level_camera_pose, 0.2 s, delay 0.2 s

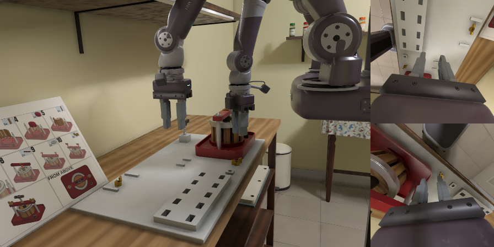R 167 255 905, 0 100 1, 38 1 -92, 27. L -40 188 764, 0 100 1, -91 -1 42, 34. Base. Camera 1222, -1 24 97, 100 5 0
R542564476500600501538501408027 L490547441500600501409499542034 B500500500

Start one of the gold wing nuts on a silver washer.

R538578467500600500540500409027 L490547441500600500409500542034
